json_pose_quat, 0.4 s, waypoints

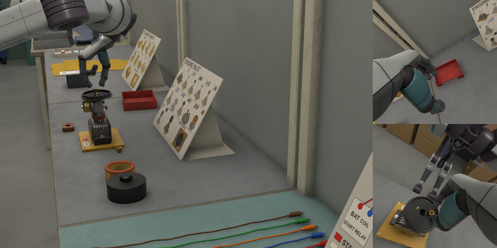R 594 -62 220, 0 -3 -100, -100 10 0, 10, tips 21 36 153, 23 80 154, 8 54 93. L 608 360 314, 0 0 -100, -100 0 0, 70, tips 21 -13 153, 34 -103 155, 9 -103 154. Base. Camera 382 -1827 628, 28 91 -31, 95 -31 -3
{"right": {"position": [0.594, -0.062, 0.220], "rotation": [0.009, 0.671, -0.741, 0.011], "gripper": 0.010, "thumb": [0.021, 0.036, 0.153], "index": [0.023, 0.080, 0.154], "middle": [0.008, 0.054, 0.093]}, "left": {"position": [0.608, 0.360, 0.314], "rotation": [0.000, -0.707, 0.707, 0.001], "gripper": 0.070, "thumb": [0.021, -0.013, 0.153], "index": [0.034, -0.103, 0.155], "middle": [0.009, -0.103, 0.154]}, "base": [0.000, 0.000, 0.000]}

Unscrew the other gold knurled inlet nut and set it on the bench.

{"right": {"position": [0.594, -0.064, 0.217], "rotation": [0.007, 0.240, -0.971, 0.001], "thumb": [0.021, 0.037, 0.153], "index": [0.023, 0.079, 0.154], "middle": [0.008, 0.054, 0.092]}, "left": {"position": [0.607, 0.360, 0.314], "thumb": [0.022, -0.012, 0.153]}}
